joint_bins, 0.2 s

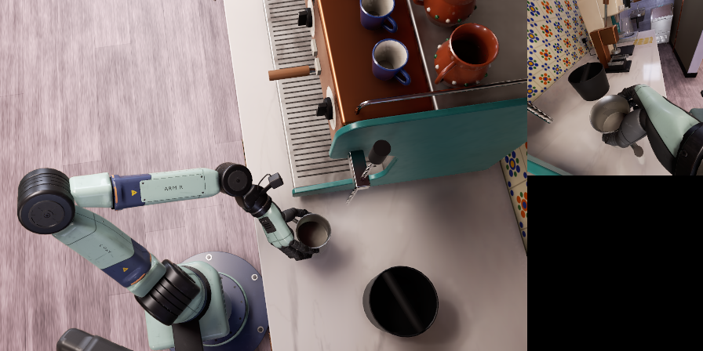R joints 141 -40 74 128 -25 47 152, 92 -363 113, -7 -76 -64, -100 9 0, 69, tips 14 10 125, 20 94 126, 4 94 125, -13 90 122, -28 92 108. Camera -90 -236 1296, 28 -4 -96, -19 -98 -2

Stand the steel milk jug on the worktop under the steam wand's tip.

135 134 131 128 121 109 123 143 128 128 128 128 128 128 128 128 128 128 129 128 128 128 128
